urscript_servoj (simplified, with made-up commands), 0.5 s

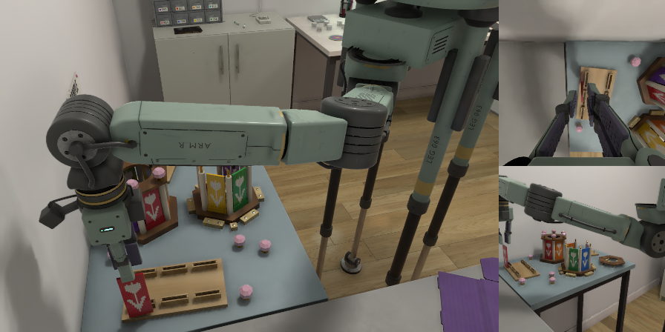R joints -33 106 89 63 76 98 -6, 856 -1 146, 0 0 -100, -44 -90 0, 18. Torso joints 618. Base. Camera 958 420 617, -53 -61 -59, -76 66 -1
servoj([-0.5673, 1.8474, 1.5561, 1.1032, 1.3291, 1.7119, -0.1038])
rq_move(217)
set_torso([0.618])
set_base([0.000, 0.000, 0.0000])

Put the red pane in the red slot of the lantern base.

servoj([-0.5857, 1.8198, 1.5676, 1.1449, 1.3443, 1.6709, -0.1289])
set_base([0.000, 0.000, 0.0001])
